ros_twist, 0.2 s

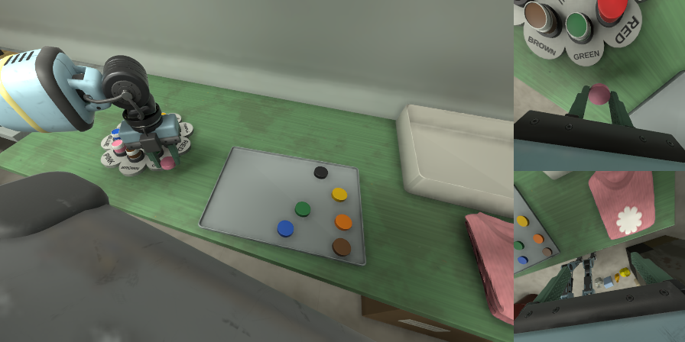R 394 -303 1083, 0 0 -100, 0 -100 0, 110. L 396 385 918, 0 0 -100, 61 -79 0, 36. Base. Head 25 52. Camera 178 32 1315, 56 26 -78, 42 -91 0

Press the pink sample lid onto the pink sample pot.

right_twist: {linear: {x: 0.000, y: 0.000, z: 0.000}, angular: {x: 0.00, y: 0.00, z: 0.00}}
right_gripper: {position: 0.110}
left_twist: {linear: {x: 0.007, y: 0.240, z: 0.020}, angular: {x: 0.02, y: 0.02, z: 0.04}}
left_gripper: {position: 0.028}
cmd_vel: {linear: {x: 0.000, y: 0.000}, angular: {z: 0.00}}
head: {pan: 0.00, tilt: 0.00}
